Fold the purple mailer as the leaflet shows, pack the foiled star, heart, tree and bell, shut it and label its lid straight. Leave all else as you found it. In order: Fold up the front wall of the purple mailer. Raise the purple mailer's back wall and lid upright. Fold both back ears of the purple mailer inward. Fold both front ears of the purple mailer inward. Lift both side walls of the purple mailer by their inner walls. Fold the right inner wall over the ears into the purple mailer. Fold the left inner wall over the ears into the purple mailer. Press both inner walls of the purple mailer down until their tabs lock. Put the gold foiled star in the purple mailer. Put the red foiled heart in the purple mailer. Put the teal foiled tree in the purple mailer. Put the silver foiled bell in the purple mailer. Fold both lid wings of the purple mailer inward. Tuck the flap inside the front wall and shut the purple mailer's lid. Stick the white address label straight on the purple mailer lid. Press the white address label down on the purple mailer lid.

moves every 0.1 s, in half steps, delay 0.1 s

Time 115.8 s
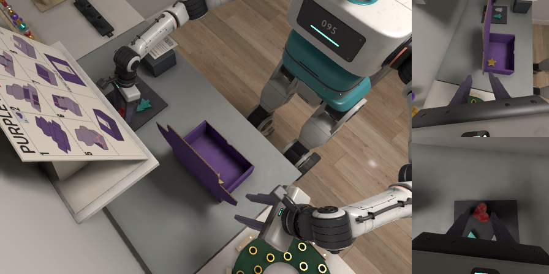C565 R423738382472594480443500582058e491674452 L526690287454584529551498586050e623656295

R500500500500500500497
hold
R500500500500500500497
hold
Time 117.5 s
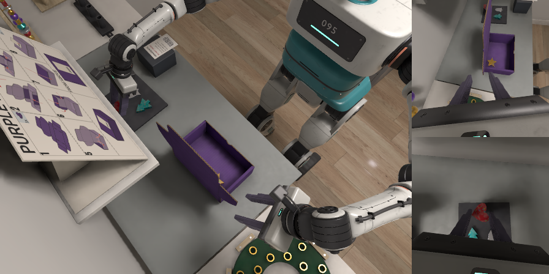C565 R424725382472594480443500582051e490668453 L526690287454584529551498586050e623656295

R613466470500494500500
R612468470500494500500
R613470470501494498500
R612470464501494498500e499492489
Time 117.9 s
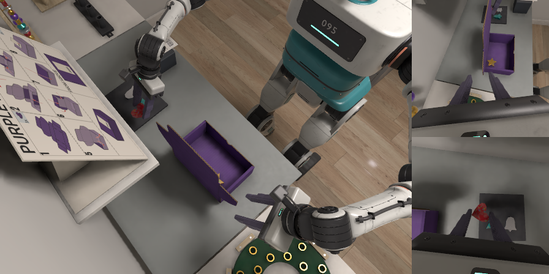C565 R448718375472594479439499579051e489670459 L526690287454584529551498586050e623656295

R610474454500494497500
R605482445500494497500
R598490431501494498500
R592496420500494500500
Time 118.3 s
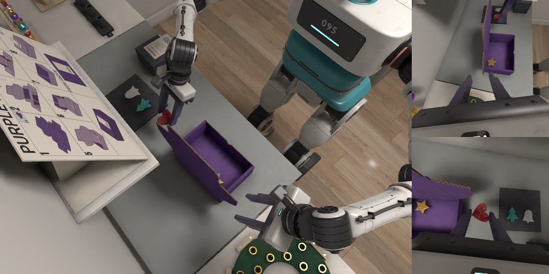C565 R471713364473594478436500577051e490669453 L526690287454584529551498586050e623656295

R588500415498494499500
R583506418498494499500
R569532425e530506428
R550562435500496500500
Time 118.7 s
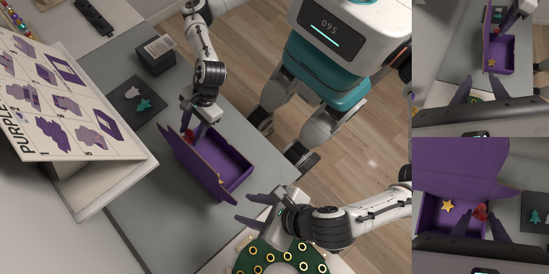C565 R490714346474594477433500574051e495670435 L526690287454584529551498586050e623656295

R521588457
R498602477
R489588491
R491564495500500500513
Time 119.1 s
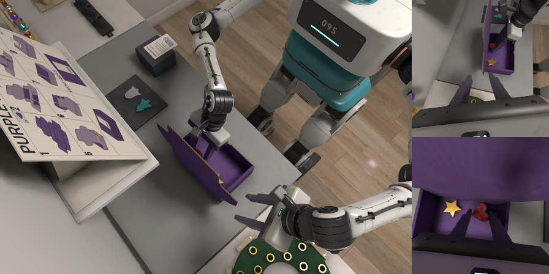C565 R494733338475594477432500573051e500677427 L526690287454584529551498586050e623656295

R495532496
R497510497
hold
R500492503
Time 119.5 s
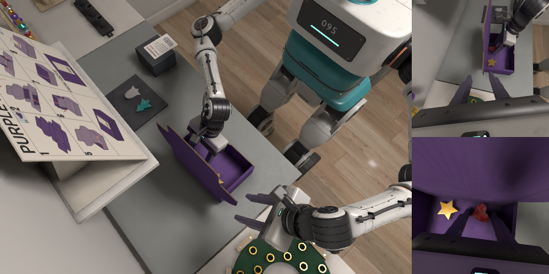C565 R493739337475594477432499573064e502680427 L526690287454584529551498586050e623656295

R506446508
R511398515e479454506
R499382528500494500500
R480396546500488500503
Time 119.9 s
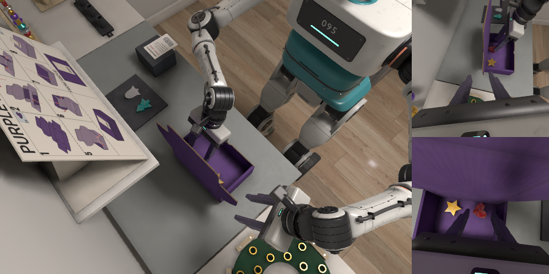C565 R494724339475594476431500573064e500675428 L526690287454584529551498586050e623656295

R449436567500480500500
R423474581501472498505
R412496588501468498500
R409502588501468498507
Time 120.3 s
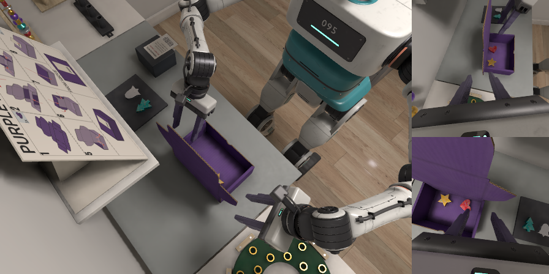C565 R482712354479594472420500560069e492670442 L526690287454584529551498586050e623656295

R412506588500470500500e487492599
R413510589502470501500e493490591
R414514592502468501500e499492581
R414518592500468500503
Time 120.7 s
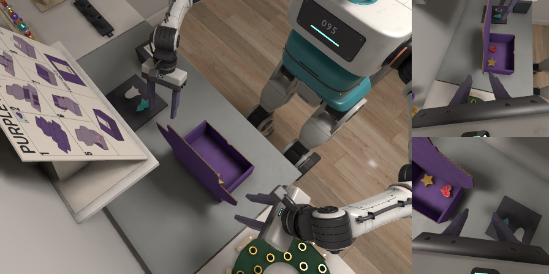C565 R463714374486594468408500540071e489668464 L526690287454584529551498586050e623656295

R417522592500468500500
R425522585502470501500
R455514553502482501500
R484506518
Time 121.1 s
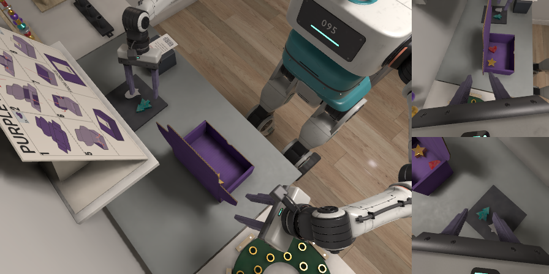C565 R446718393494594466402500518074e490668477 L526690287454584529551498586050e623656295

hold
hold
R500532494
R498562490500498500497
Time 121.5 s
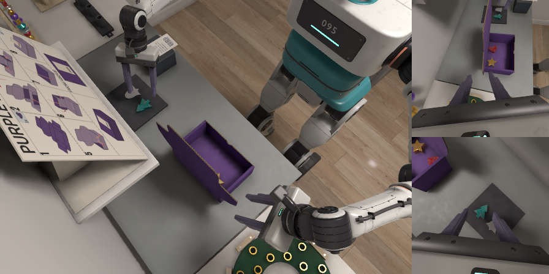C565 R445719393494594466402500517074e491668478 L526690287454584529551498586050e623656295

R496570489
R495560490
R499550492
R500540494499500502497
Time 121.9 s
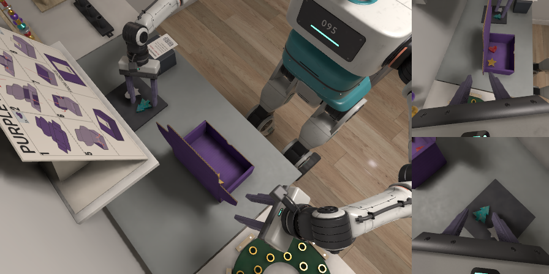C565 R444733391495594466401500517071e491673476 L526690287454584529551498586050e623656295

R498524496
R498508499
hold
R500500500502502501497
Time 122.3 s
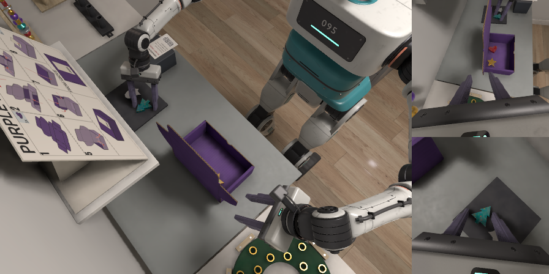C565 R444738391494594466401500516068e492675475 L526690287454584529551498586050e623656295

hold
R500500500500500500497
hold
R500500500501500498497
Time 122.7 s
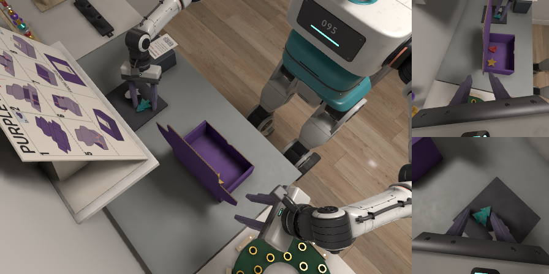C565 R444738391493594466401499517062e492675475 L526690287454584529551498586050e623656295

hold
R500500500500500500497
hold
R500500500500500500497
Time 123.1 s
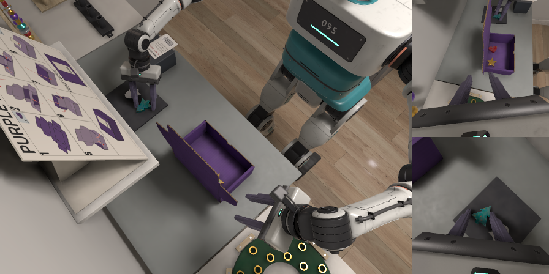C565 R444738391494594466401500517056e492675474 L526690287454584529551498586050e623656295

hold
R500500500500500500497
hold
R500496500
R500474500
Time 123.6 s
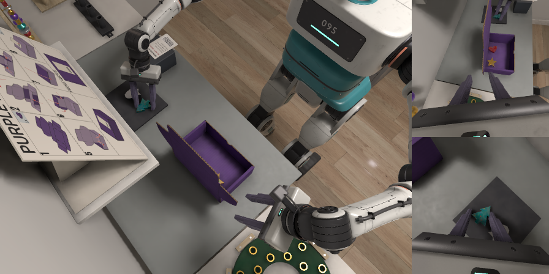C565 R444738391494594466401500517052e492675475 L526690287454584529551498586050e623656295

R500452500
R500442500e493472505
R501446498
R500468500
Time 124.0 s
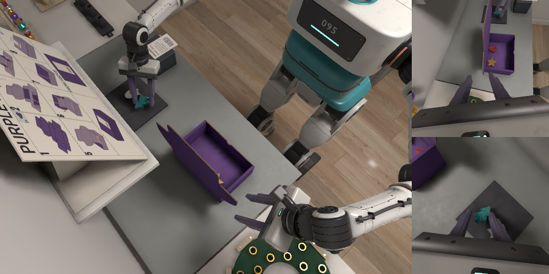C565 R444729391494594466401500517052e491672475 L526690287454584529551498586050e623656295

R500490500
hold
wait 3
R499502502
hold
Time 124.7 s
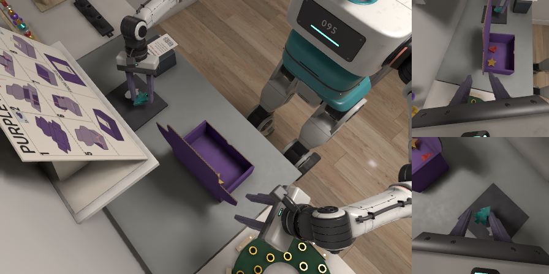C565 R444725391494594466401500517052e490670475 L526690287454584529551498586050e623656295

hold
hold
R543482484500508500500
R588464467500518500500
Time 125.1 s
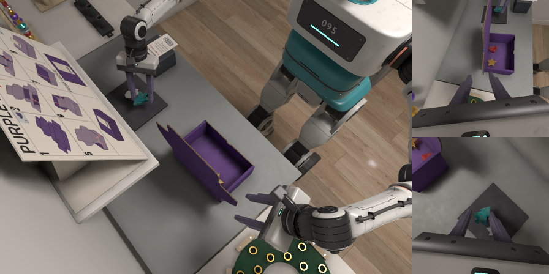C565 R445725391494594467402500518052e490670475 L526690287454584529551498586050e623656295

R606456459500522500500
R604460458500522500500
R601466452498522499500
R599472445498522499500
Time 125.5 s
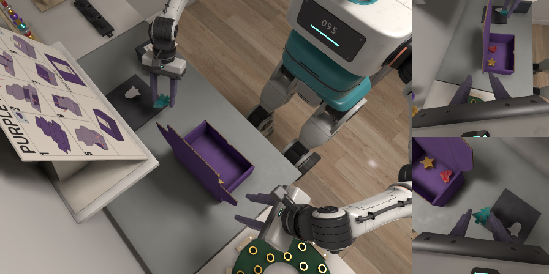C565 R467716381487594468406499534052e490669476 L526690287454584529551498586050e623656295

R594480433500522497500
R589490423501522498500e498502407
R586498418501522498500e505500399
R584498417498522499500
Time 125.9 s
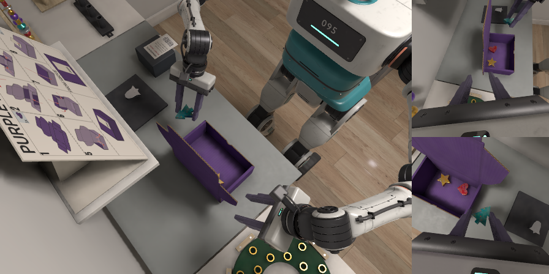C565 R488713366483594471413499549052e490670461 L526690287454584529551498586050e623656295

R584500417498522499500
R583500418498522499500
R581500417498522499500
R580506418500522500500
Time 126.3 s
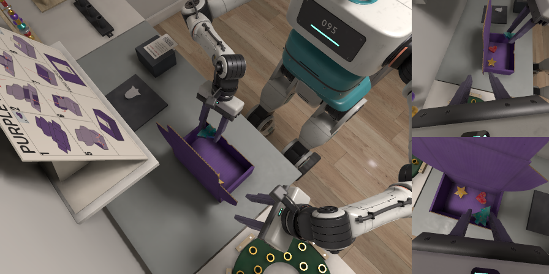C565 R506713348478594474423500563052e494671436 L526690287454584529551498586050e623656295

R568532424500520500500
R550562435497514500500e548518438
R521590457497508500500e531532473
R495600478e518542497
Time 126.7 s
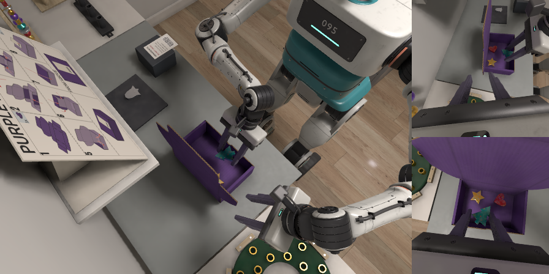C565 R519722332475594477432499573052e506673417 L526690287454584529551498586050e623656295

R488588490e511540509
R491564495500498500513e507528511
R494534498e503514505
Re500504503
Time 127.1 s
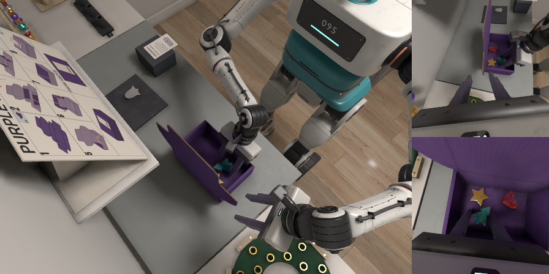C565 R517739330475594477432499573052e509680416 L526690287454584529551498586050e623656295

hold
R500500500
hold
R502492501
R508448506
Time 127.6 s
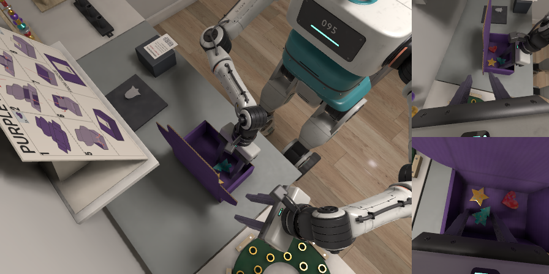C565 R517739330475594477432499573065e510681416 L526690287454584529551498586050e623656295

R510400513
R501384527
R484396544500502500500e465454523
R451434566e452470554
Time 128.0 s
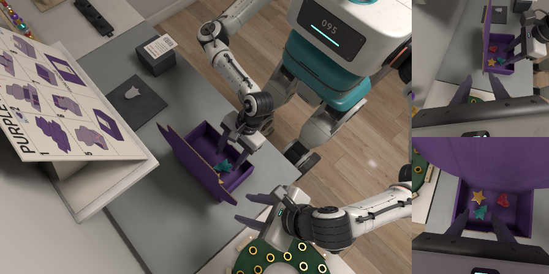C565 R518722333475594477432500573065e506674417 L526690287454584529551498586050e623656295

R424472583501504498500
R411494589501504498500
R409500591
R409502591502504501500
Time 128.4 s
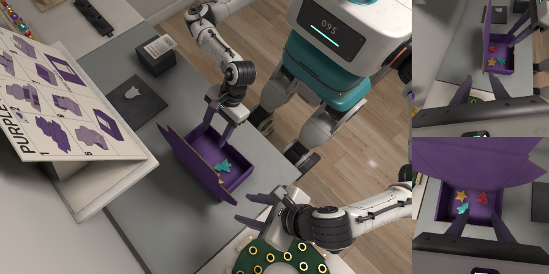C565 R504712350474594477433501575065e496671433 L526690287454584529551498586050e623656295

R411502589502504501497
R412502588501504498500e481490602
R409502585
R404504581502504501500
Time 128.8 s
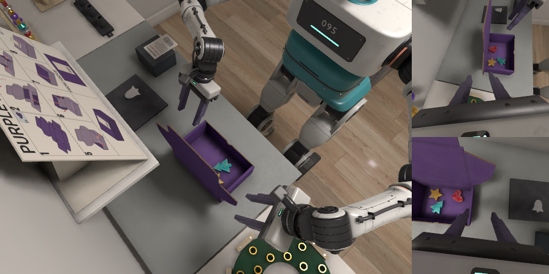C565 R484713370474594477435500576065e490671456 L526690287454584529551498586050e623656295

R400510578
R397512572500504500500
R395514568500504500500
R393514567
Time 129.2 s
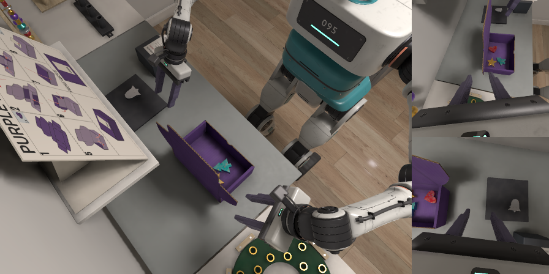C565 R463714387474594478437500577062e490669474 L526690287454584529551498586050e623656295

R395514565502502501500
R395514565502504501500e503490524
R400512562e501486517
R438506539499502502500e501494508
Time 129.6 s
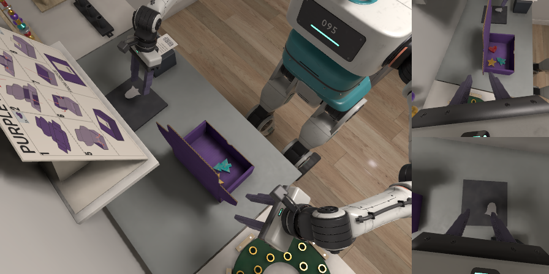C565 R439718401473594479438500579062e491668481 L526690287454584529551498586050e623656295

hold
R500500500
R501500498
hold
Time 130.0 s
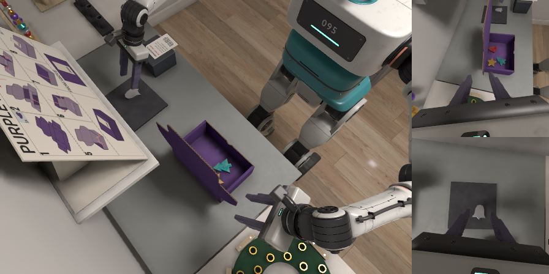C565 R432718406473594479439500579062e491667482 L526690287454584529551498586050e623656295

hold
hold
R503500497
hold
hold
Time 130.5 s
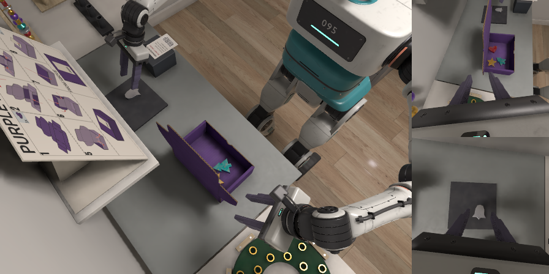C565 R432718406473594479439500579062e491667482 L526690287454584529551498586050e623656295

hold
R495530496500500500497
R492562491
R491570489
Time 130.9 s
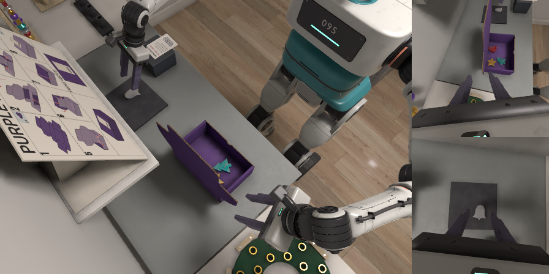C565 R432721406473594479439500579062e491668482 L526690287454584529551498586050e623656295

R491560492500500500497
R493550496
R495542496
R495524496
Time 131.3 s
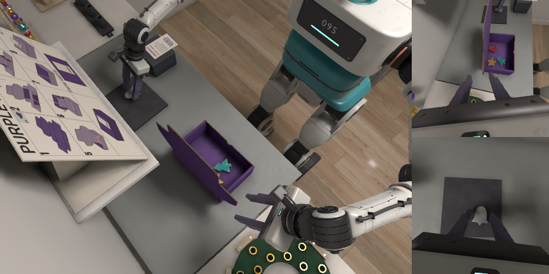C565 R430735404473594479439500579056e492673479 L526690287454584529551498586050e623656295

hold
hold
R500498500500500500497
R500500500500500500496
hold
